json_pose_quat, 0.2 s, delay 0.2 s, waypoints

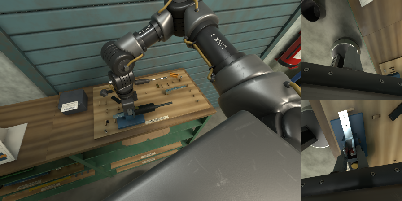R 454 -113 94, 0 0 -100, 97 -22 0, 22. L 428 358 192, 0 0 -100, 63 -78 0, 0. Base. Head -30 52. Camera 115 -37 592, 53 -31 -79, -50 -87 0
{"right": {"position": [0.454, -0.113, 0.094], "rotation": [0.002, -0.782, -0.623, -0.001], "gripper": 0.022}, "left": {"position": [0.428, 0.358, 0.192], "rotation": [0.001, 0.943, 0.332, 0.001], "gripper": 0.000}, "base": [0.000, 0.000, 0.000], "head": [-0.523, 0.905]}

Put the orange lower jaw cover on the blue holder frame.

{"right": {"position": [0.454, -0.113, 0.114], "rotation": [0.002, -0.782, -0.623, 0.000]}, "left": {"position": [0.428, 0.359, 0.192]}, "head": [-0.513, 0.903]}
